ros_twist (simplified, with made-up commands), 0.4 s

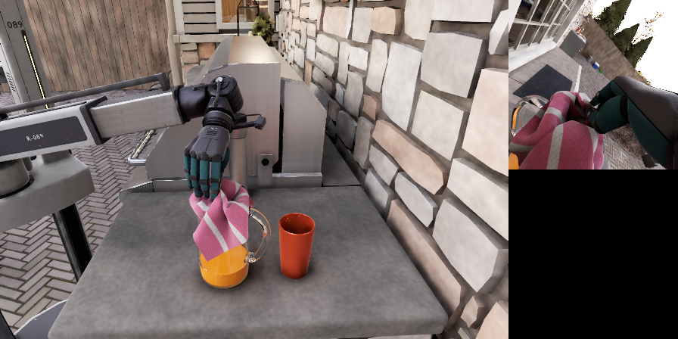R 668 255 235, 14 -31 -94, 53 -78 34, 0, tips 20 48 117, 23 59 122, 5 45 120, -13 48 120, -28 50 106. Camera 1094 -80 564, -60 65 -46, 74 68 -1

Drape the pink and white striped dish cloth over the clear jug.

twist: {linear: {x: 0.001, y: 0.005, z: 0.000}, angular: {x: 0.02, y: 0.01, z: 0.00}}
gripper: {position: 0.000}
thumb: {thumb_x: 0.000, thumb_y: 0.000, thumb_z: 0.000}
index: {index_x: 0.000, index_y: 0.000, index_z: 0.000}
middle: {middle_x: 0.000, middle_y: 0.000, middle_z: 0.000}
ring: {ring_x: 0.000, ring_y: 0.000, ring_z: 0.000}
little: {little_x: 0.000, little_y: 0.000, little_z: 0.000}
